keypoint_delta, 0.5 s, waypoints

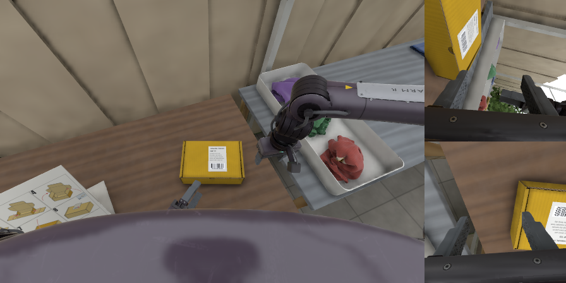R 192 549 247, -1 100 0, -99 0 -17, 70. L -49 573 147, 50 18 85, 0 -98 21, 70. Base. Head 0 60. Camera 1539, 0 87 50, 100 0 0

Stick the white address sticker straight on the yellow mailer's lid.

R498500501501500500501501500 L499500500500499501500499501 B500500500
